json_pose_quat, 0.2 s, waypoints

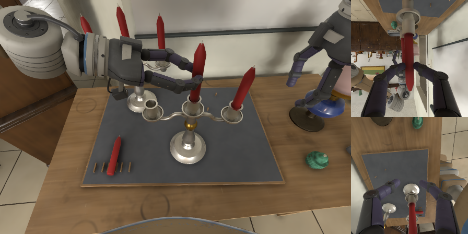R 345 -261 281, 0 0 -100, -99 11 0, 41, tips 0 -29 146, 0 29 147. L 346 -37 329, 17 -92 -34, 98 19 -1, 14, tips 0 16 146, 0 -15 147. Base. Head -1 54. Camera 99 -1 529, 59 -1 -81, -1 -100 0
{"right": {"position": [0.345, -0.261, 0.281], "rotation": [0.002, -0.666, 0.746, -0.001], "gripper": 0.041, "thumb": [0.000, -0.029, 0.146], "index": [0.000, 0.029, 0.147]}, "left": {"position": [0.346, -0.037, 0.329], "rotation": [0.439, 0.520, 0.634, -0.368], "gripper": 0.014, "thumb": [0.000, 0.016, 0.146], "index": [0.000, -0.015, 0.147]}, "base": [0.000, 0.000, 0.000], "head": [-0.012, 0.937]}

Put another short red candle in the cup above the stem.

{"right": {"gripper": 0.042, "index": [0.000, 0.029, 0.146]}, "left": {"position": [0.346, -0.036, 0.321], "gripper": 0.000, "thumb": [0.000, 0.005, 0.141], "index": [0.000, 0.002, 0.140]}}
